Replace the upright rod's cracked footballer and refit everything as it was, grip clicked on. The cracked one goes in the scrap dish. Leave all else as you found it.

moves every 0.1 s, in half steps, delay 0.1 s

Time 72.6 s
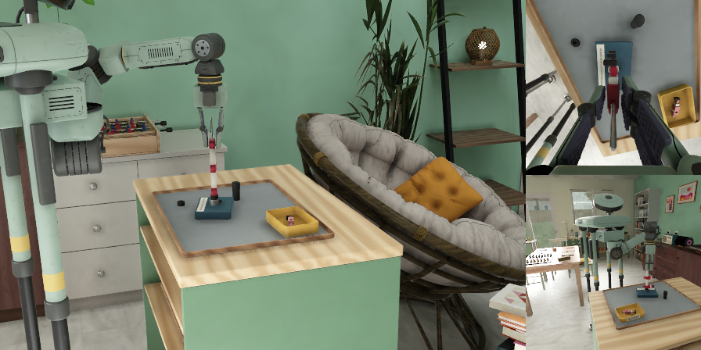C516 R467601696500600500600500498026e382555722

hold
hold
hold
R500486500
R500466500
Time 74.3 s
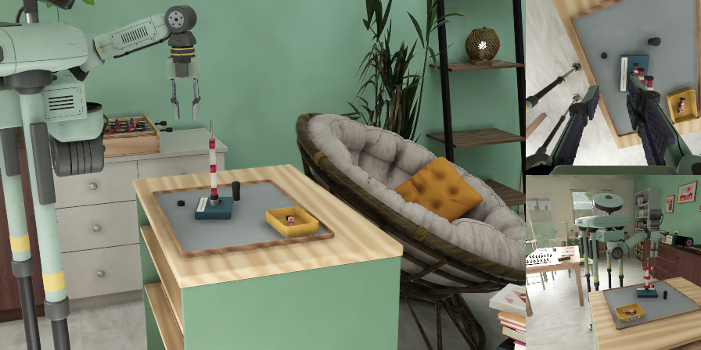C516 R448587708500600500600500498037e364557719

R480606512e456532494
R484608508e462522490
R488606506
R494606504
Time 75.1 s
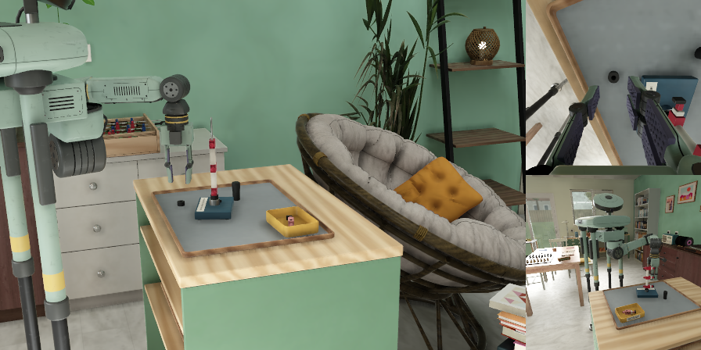C516 R442632711499600500600501498037e353575721

R500530500
R500510500
hold
hold
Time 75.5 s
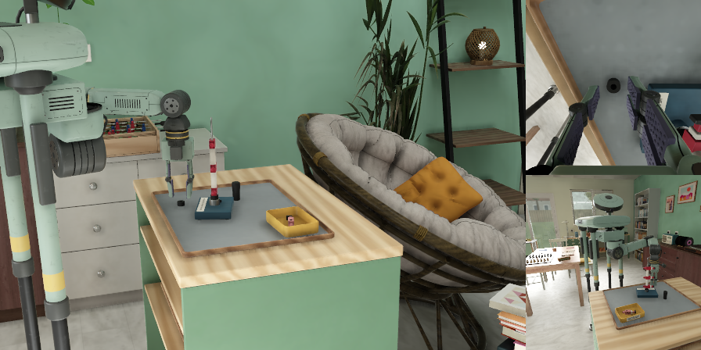C516 R442640711500600500600500498037e352579722

R500514500
R500526500
R500530500
R500524500
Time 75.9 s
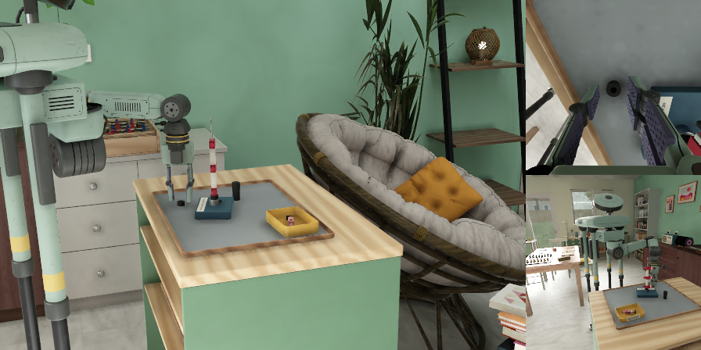C516 R442644711500600500600500498037e352580722

R500514500
hold
hold
R500500500500500500478
hold
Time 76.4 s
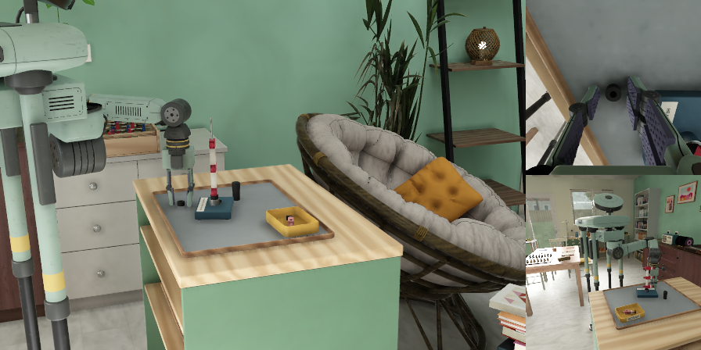C516 R442646711500600500600500498037e353582722

hold
hold
hold
hold
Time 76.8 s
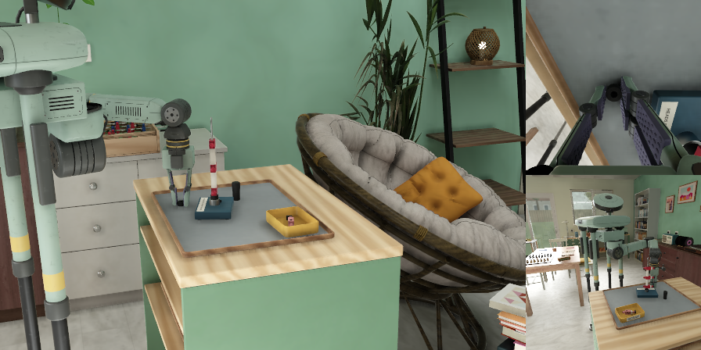C516 R442646711500600500600500498019e353582722

hold
hold
R500482500e498502500
R500460500e498490498
R500432500
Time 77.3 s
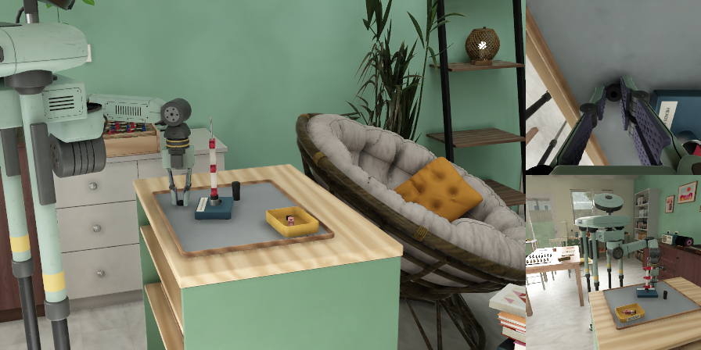C516 R442645711500600500600500498019e353582722

R502412500
R502400498
R504392498
R506392496
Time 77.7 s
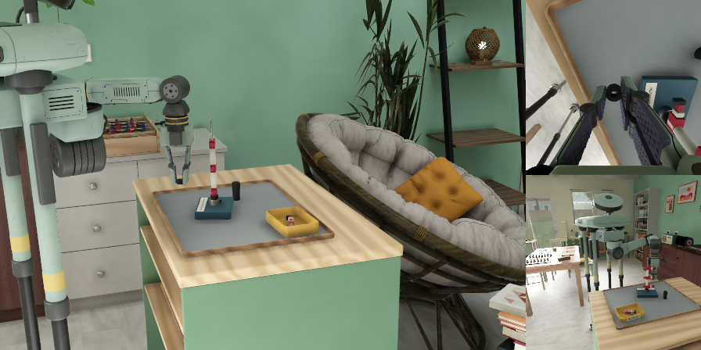C516 R442627711500600500600500498019e353573720

R510394494
R514392492
R518394490e530452494
R524398484e540456498
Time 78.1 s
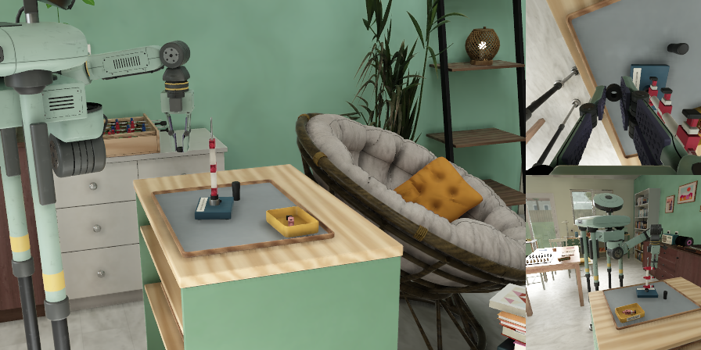C516 R444604710500600500600500498019e356562718

R532400480e552460501
R546410472e568468509
R560426463e578464505
R570456455e578460499
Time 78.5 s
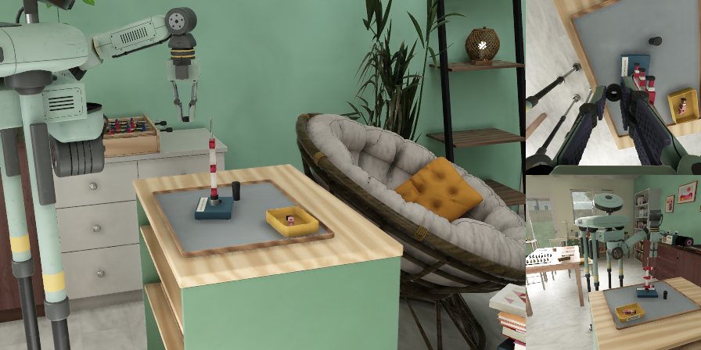C516 R451583705500600500600500498019e367553718

R574482453e574466495
R560502461
R538512476
R516510490
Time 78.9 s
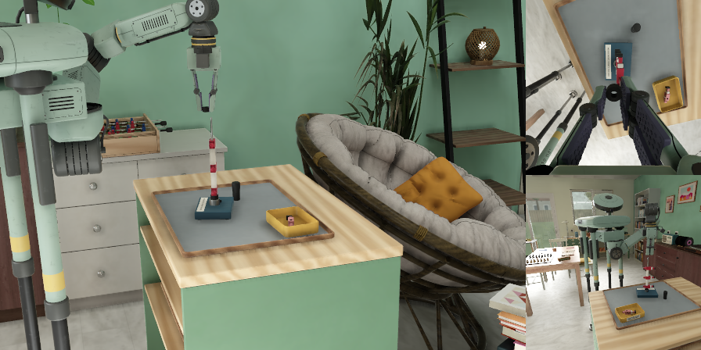C516 R465577696499600500600501498019e383546717

hold
hold
hold
R500508500
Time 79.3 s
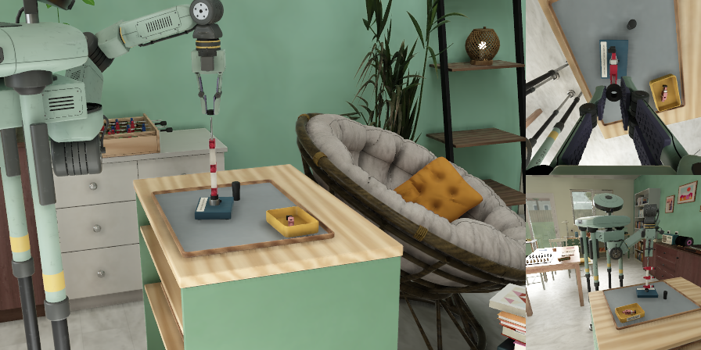C516 R467579695500600500600500498019e384546718

R500514500
R500518500
R500522500
R500532500
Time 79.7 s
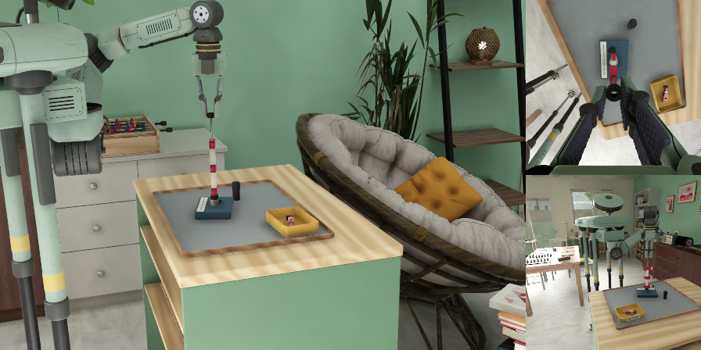C516 R467581695500600500600500498019e384547718

R500546500
R500554500
R498554500
R498540500
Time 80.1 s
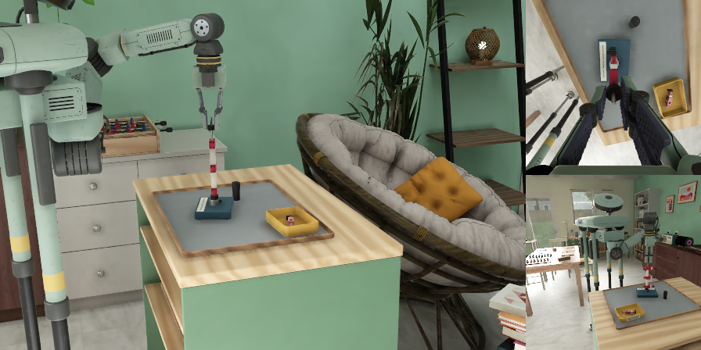C516 R467590695500600500600500498019e383550720

R500524500
R500510500
hold
hold
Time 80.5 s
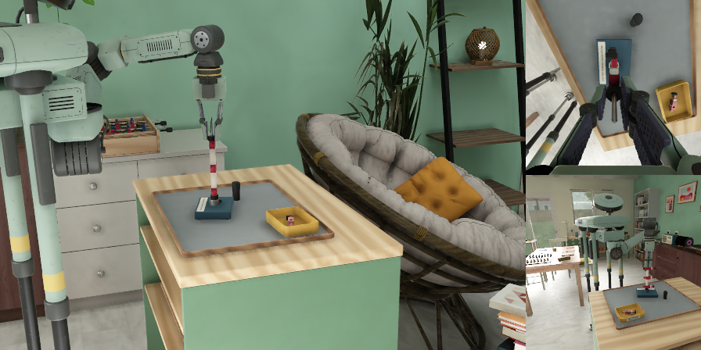C516 R467596695500600500600500498019e382552721

R500502500500500500521
hold
hold
hold
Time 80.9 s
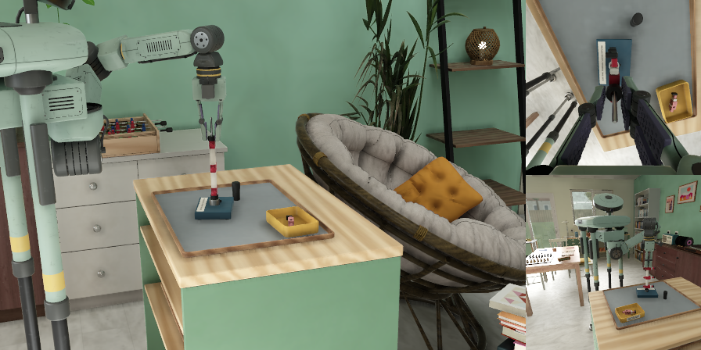C516 R467596695500600500600500498024e382552721

hold
hold
R502490500
R502474500
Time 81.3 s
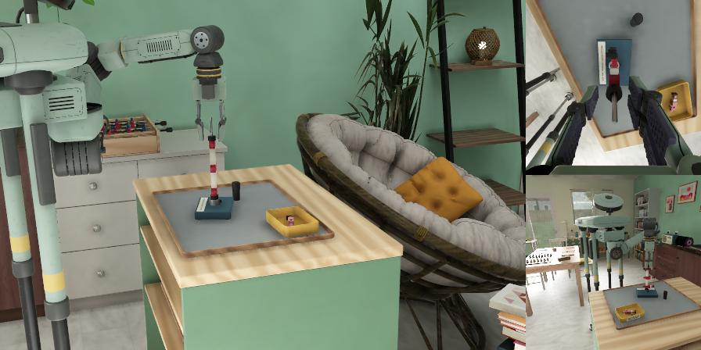C516 R467596695500600500600500498040e382552721

R500452500
R498432500e508480490
R502430504
R506446512
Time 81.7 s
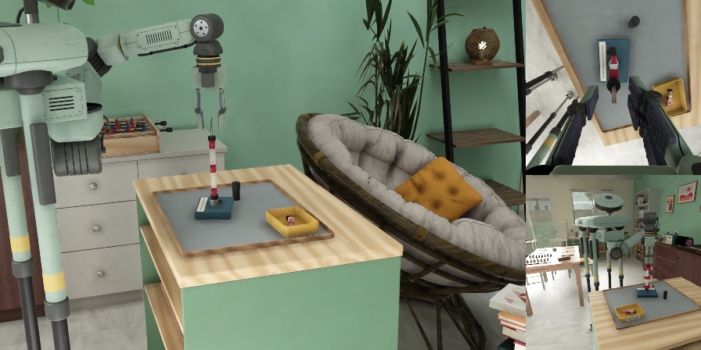C516 R467587695500600500600500498040e383549719

R516468532
R529482558
R539506574
R541530578
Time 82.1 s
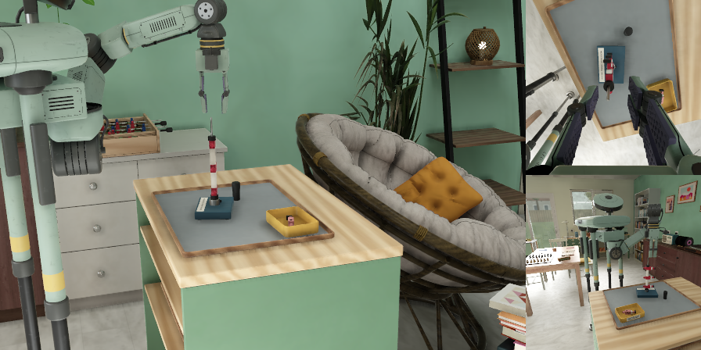C516 R470578702500600500600500498040e387547718

R537556572
R529578558
R520592542
R514600530
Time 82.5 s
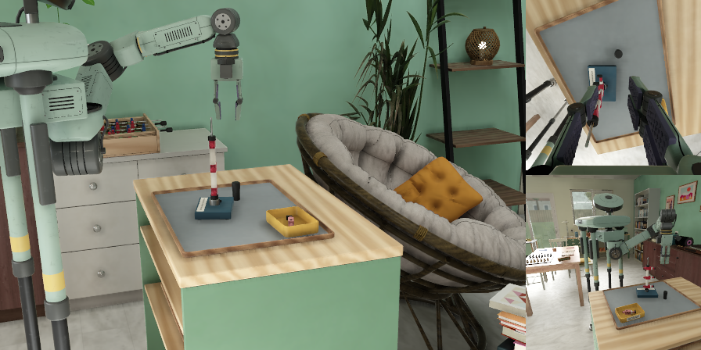C516 R478589716499600499600501498040e392553722

R510602518
R506606512e494554522
R504598508e494554520
R502598504
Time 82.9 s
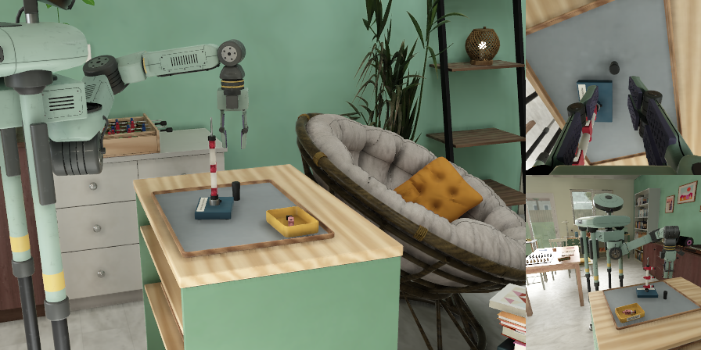C516 R481610721499600500600501498040e392563727

R500584502
R500560500
R500534500
R500512500
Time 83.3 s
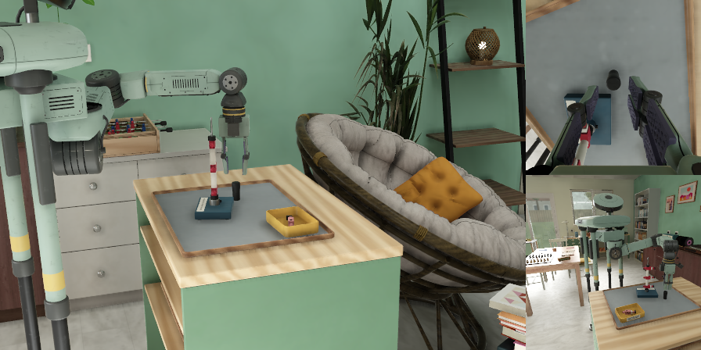C516 R481628722500600500600500498040e391572729

hold
hold
R500514500
R500532500
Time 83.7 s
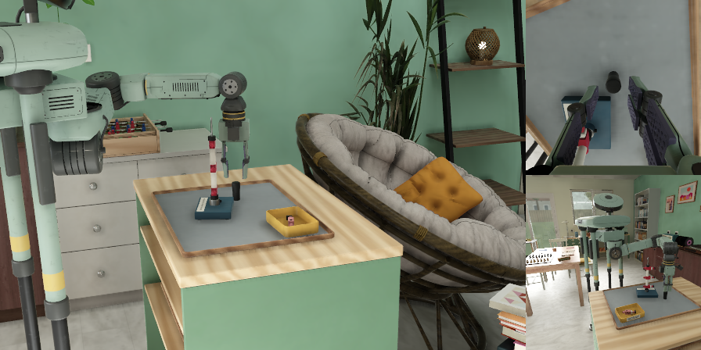C516 R481630722500600500600500498040e391572729

R500548500
R500554500
R500548500
R500532500
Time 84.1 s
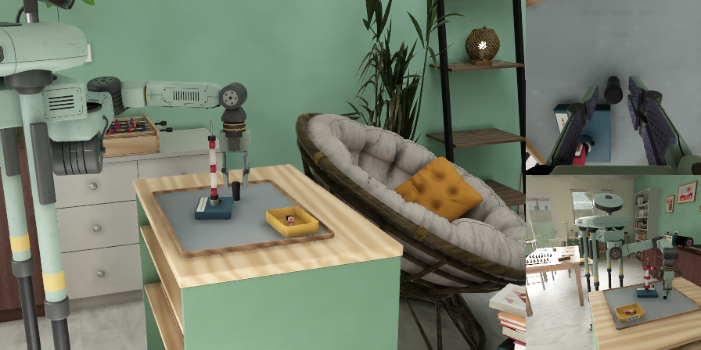C516 R481639722500600500600500498040e391577730

R500516500
R500504500
hold
R500500500500500500460
hold
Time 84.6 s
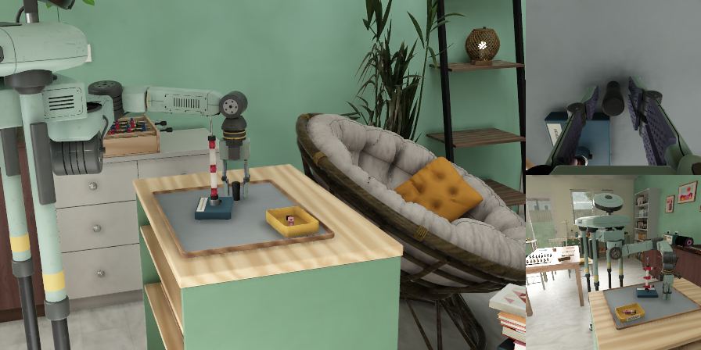C516 R481644722500600500600500498040e391579731

hold
hold
hold
hold
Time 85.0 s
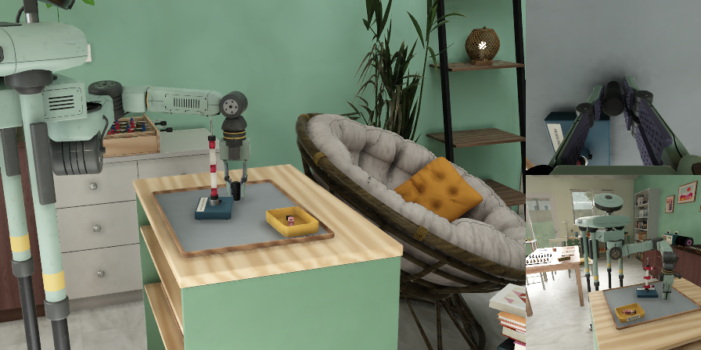C516 R481644722500600500600500498022e391579731

hold
hold
hold
hold
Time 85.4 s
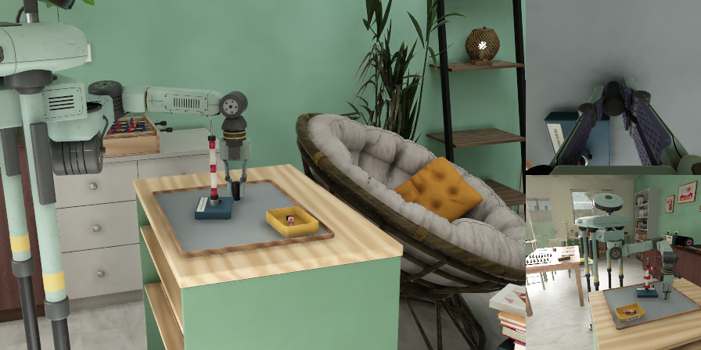C516 R481644722500600500600500498021e391579731

hold
hold
R500480500
R500458500
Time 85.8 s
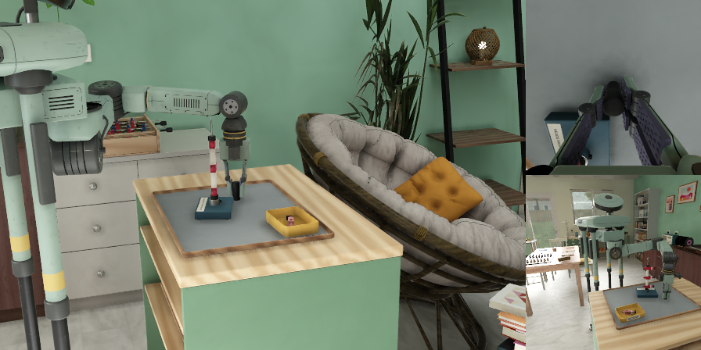C516 R481643722500600500600500498020e391579731

R500430500
R498412500
R498398498
R498394496
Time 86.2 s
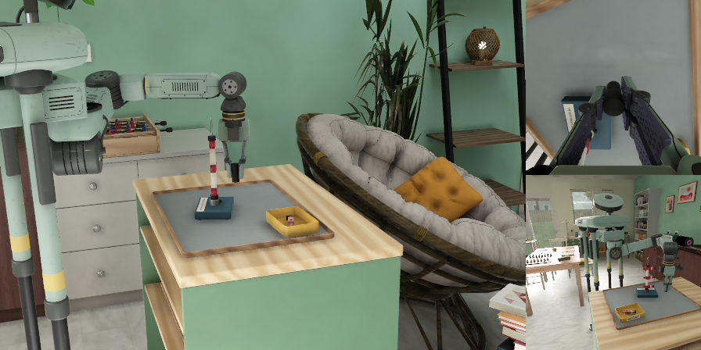C516 R481627722500600500600500498020e391572729

R498392494e504456486
R496392490
R494394486
R492398482
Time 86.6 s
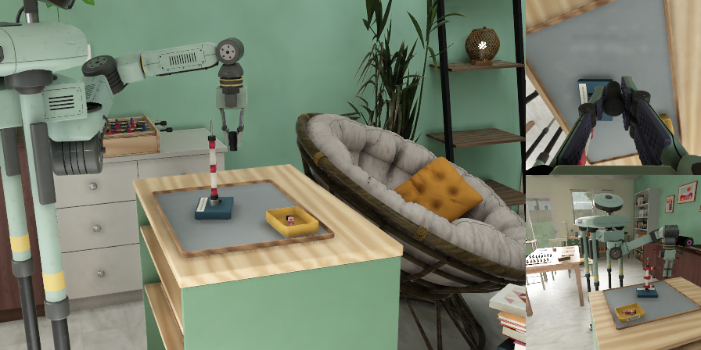C516 R480604720500600500600500498020e391562726

R488398474
R484402466
R476412452
R469426438
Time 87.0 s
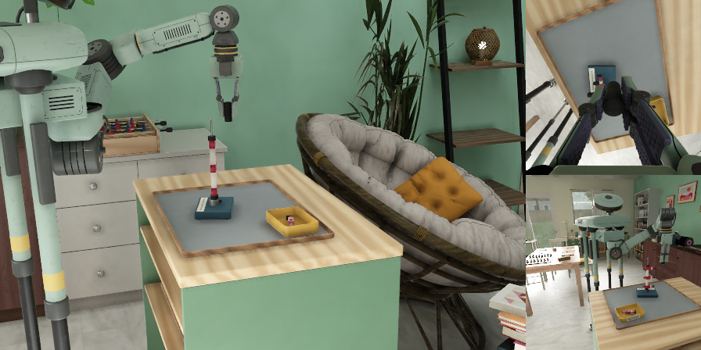C516 R477582714500600500600500498020e391551721

R463454426
R461484424e474488490
R469504438
R482514462
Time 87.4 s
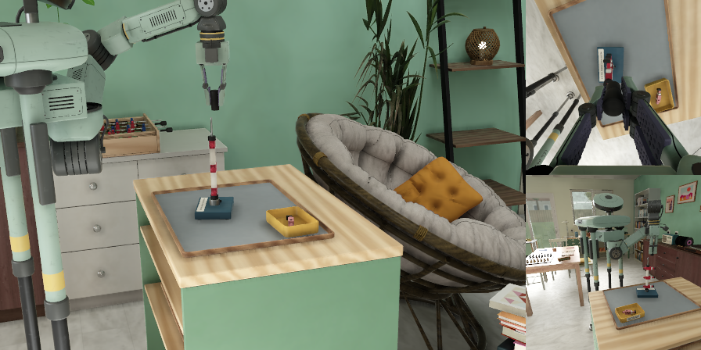C516 R469574698500600501600500498020e387544717

R492512482
hold
hold
hold
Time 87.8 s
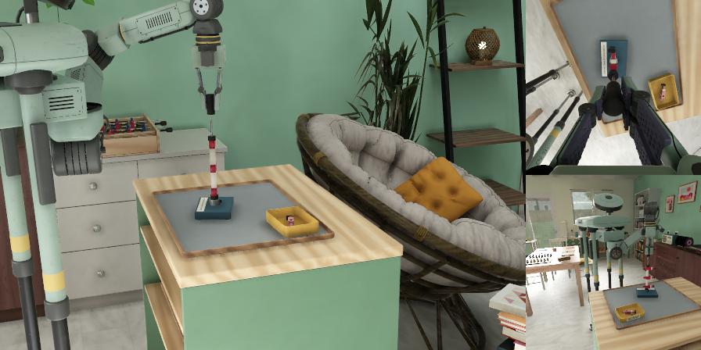C516 R467576695500600500600500498020e385544717

R500502500
R500504500
R498508500
R498512500
R500512500
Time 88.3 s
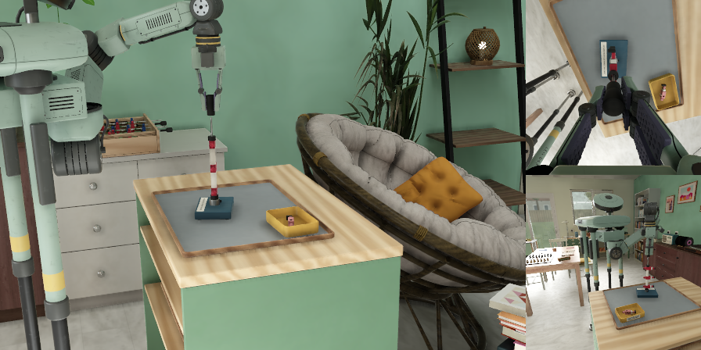C516 R467577695500600500600500498020e385545717

R502510500
R500510500
R500512500
R500512500
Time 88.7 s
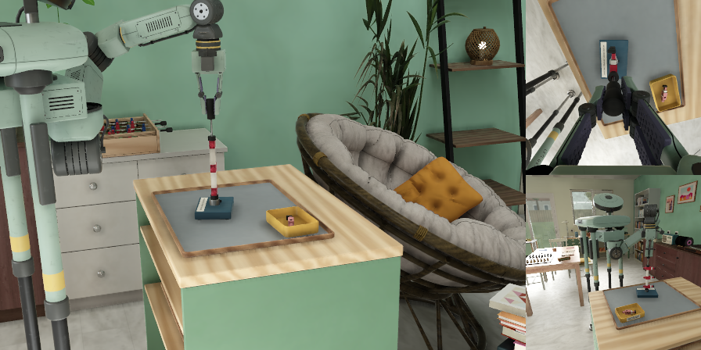C516 R467579695500600500600500498020e384546718

R500512500
R500510500
R500510500
R500512500
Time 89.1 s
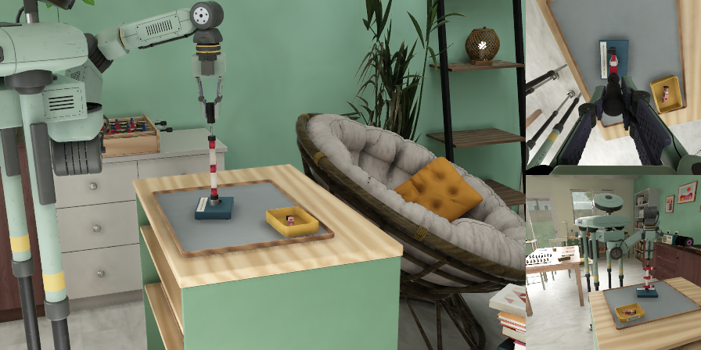C516 R467582695500600500600500498020e384547718

R500512500
R500512500
R500512500
R500518500
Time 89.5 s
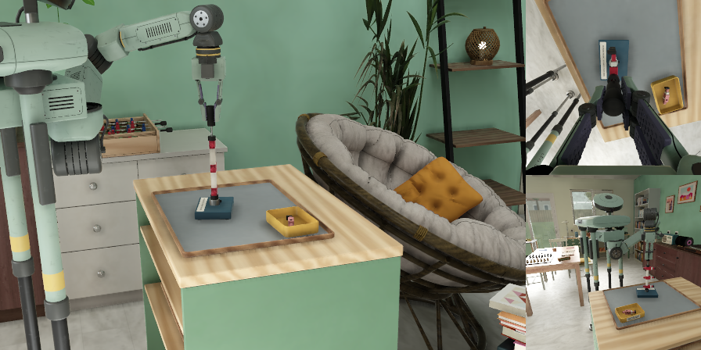C516 R467583695500600500600500498020e384547719

R500522500
R500528500
R500532500
R500530500
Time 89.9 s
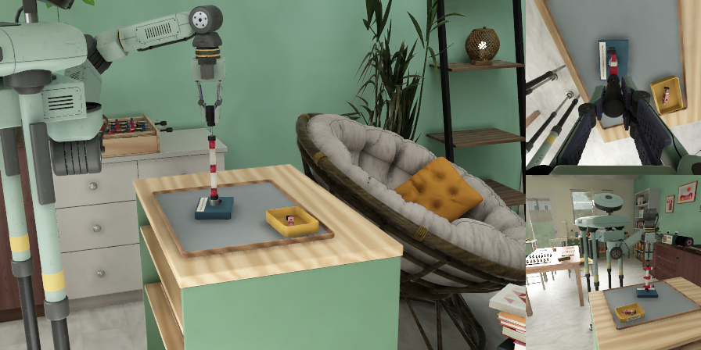C516 R467584695500600500600500498021e383548719

hold
hold
hold
R502510500
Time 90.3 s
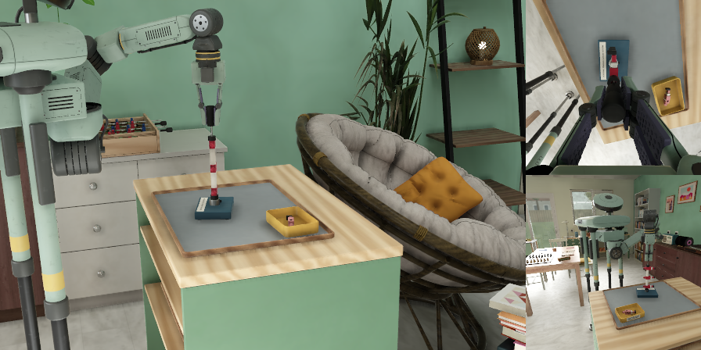C516 R467586695500600500600500498020e383548719

R502502500500500500512
R500500500
hold
R500500500
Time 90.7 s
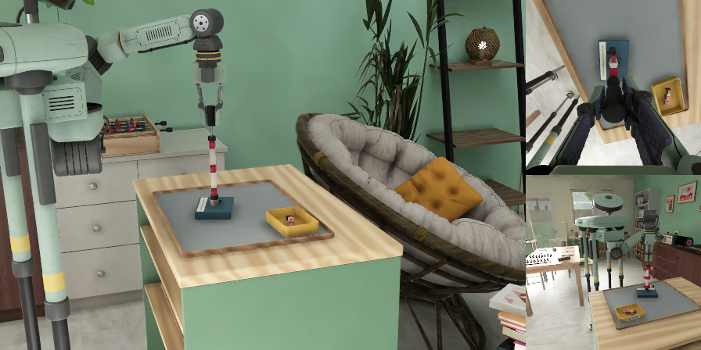C516 R467586695500600500600500498026e383548719

hold
hold
hold
hold
R500486500
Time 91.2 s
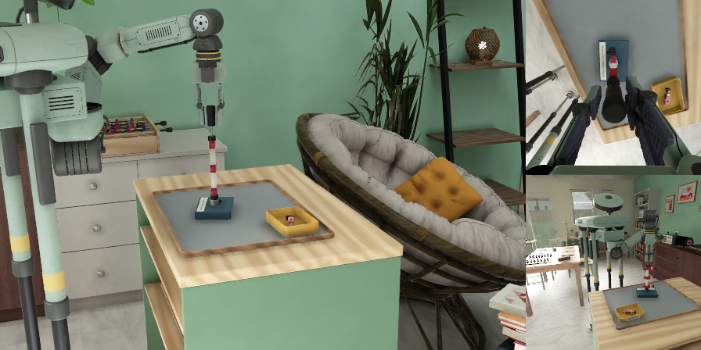C516 R467586695500600500600500498032e383548719

R500470500
R500452500
R500444500
R500450498
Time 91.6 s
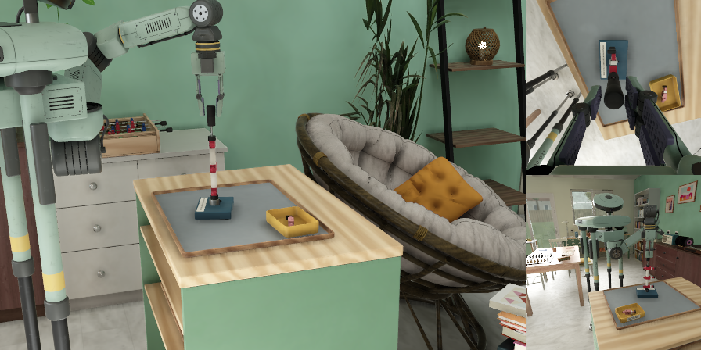C516 R467578695500600500600500498032e384546718

R500466500e510492496
R500482500
hold
R500500500
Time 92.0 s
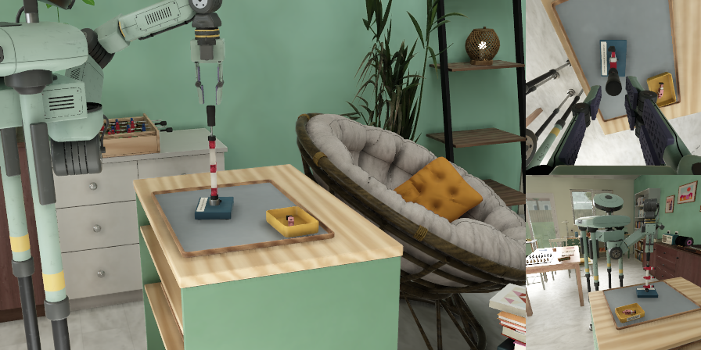C516 R467572695500600500600500498032e385543716

R500500500500500500468
hold
hold
hold
hold
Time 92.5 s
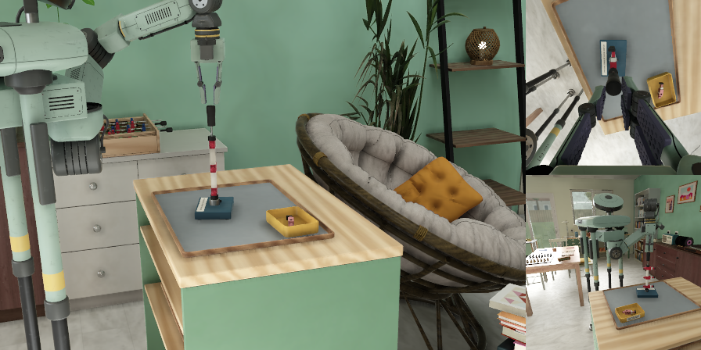C516 R467572695500600500600500498017e385543716

hold
hold
hold
R500504500
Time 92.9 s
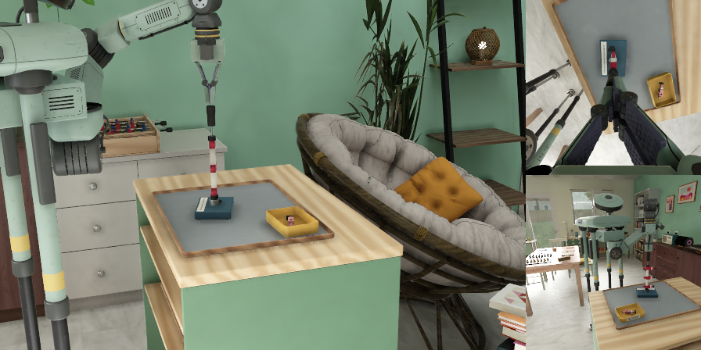C516 R467572695500600500600500498000e385543716

R500508500
R500510500
R500512500
R500512500
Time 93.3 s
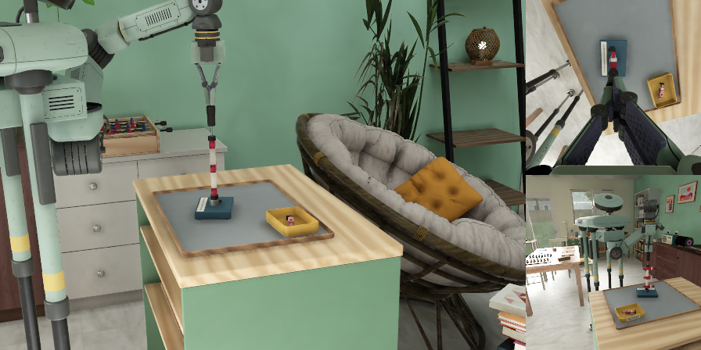C516 R467573695500600500600500498000e385544716

R500510500
R502514502
R502518502
R502524502
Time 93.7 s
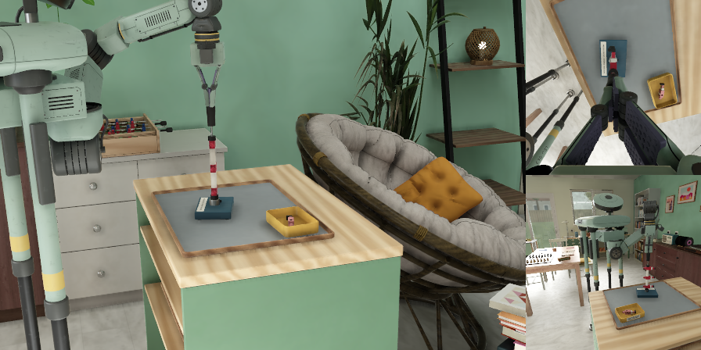C516 R467574695501600500600499498000e385544717

R500528502
R500532502
R502534502
R502532502
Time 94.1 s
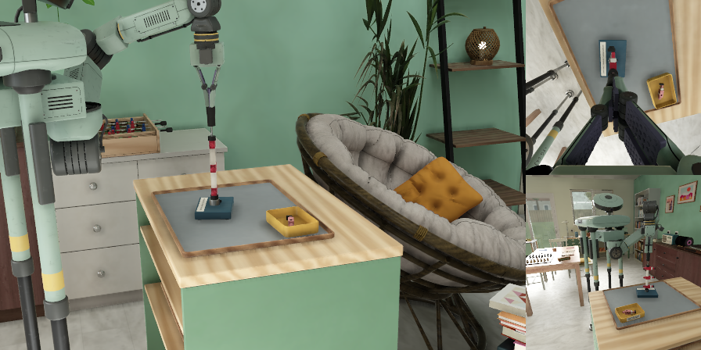C516 R467574694501600501600499498000e384544717

R504502502500500500500
R502502502500500502500
hold
hold
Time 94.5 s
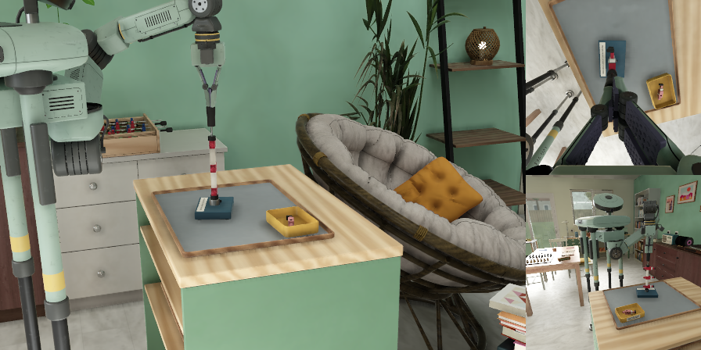C516 R467574695501600501600499498000e385544716

R500504500
hold
hold
R500498500498500500500
R500490500498500502534
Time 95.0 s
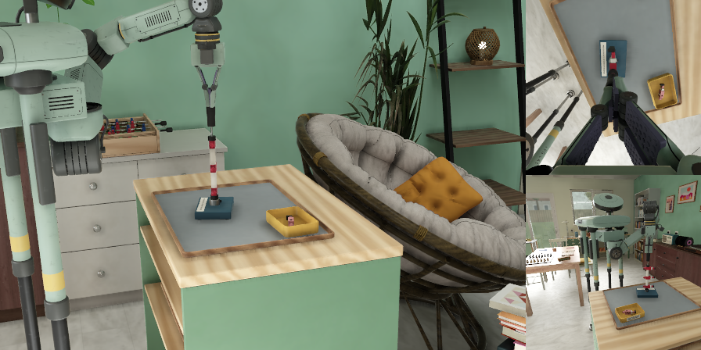C516 R467574695500600501600500498000e385544716

R500488500
hold
hold
hold
